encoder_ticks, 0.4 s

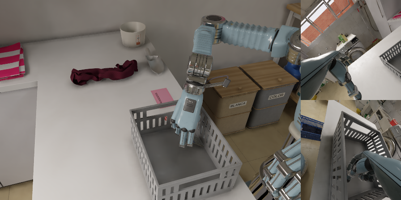R joints 73 69 -57 114 83 -72 8, 500 -135 876, -24 -39 -89, 56 70 -45, 23, tips 17 69 126, 25 109 128, 7 109 127, -9 63 72, -21 61 63. L joints 91 95 -34 120 88 -88 51, 495 245 1175, 0 0 -100, -100 0 0, 108, tips 16 -23 126, 25 -155 127, 6 -155 127, -11 -156 122, -28 -156 103. Torso joints 302. Camera 805 397 1523, -23 -73 -64, -95 30 0
2883,2831,1398,3341,2996,1227,2136,23,17,69,126,25,109,128,7,109,127,-9,63,72,-21,61,63,3078,3126,1658,3412,3044,1041,2629,108,16,-23,126,25,-155,127,6,-155,127,-11,-156,122,-28,-156,103,302

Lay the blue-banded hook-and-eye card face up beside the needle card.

2931,2787,1370,3331,2965,1122,2348,24,16,69,126,26,109,128,7,109,127,-10,64,71,-20,61,62,3078,3127,1658,3411,3044,1042,2629,108,16,-23,126,25,-155,127,6,-155,127,-11,-156,122,-28,-156,103,302
